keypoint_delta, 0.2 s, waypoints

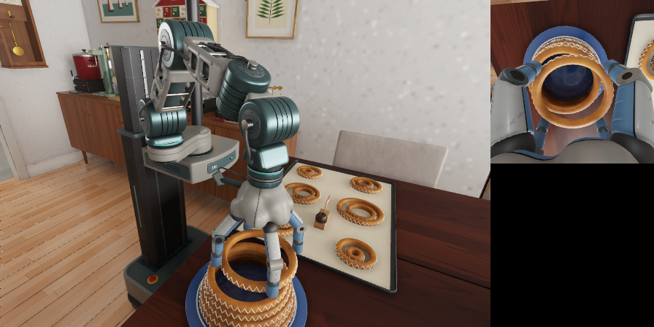R 39 357 369, 0 100 0, 97 0 24, 144, tips 0 -82 158, 83 0 158, 0 81 158, -81 0 158. Base. Camera 478, 2 41 91, 100 -4 0

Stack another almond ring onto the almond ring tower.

R485509493513500503485501495t500506501i492500502m500490502r509500502 B500500500
